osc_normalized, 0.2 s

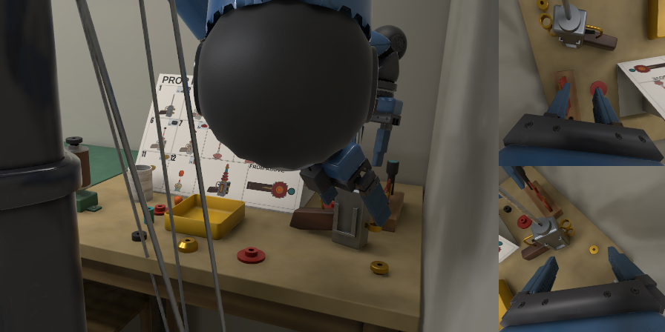R 325 -130 116, 61 -5 -79, -8 -100 0, 94. L 526 -10 132, -20 -2 -98, -14 99 0, 44. Base. Camera -232 -508 356, 64 72 -27, 75 -66 2

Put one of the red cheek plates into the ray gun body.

[0.000, 0.000, 0.000, 0.000, 0.000, 0.000, -1.00, -0.047, -0.089, -0.064, -0.003, -0.045, -0.443, 0.07, 0.000, 0.000, 0.000]
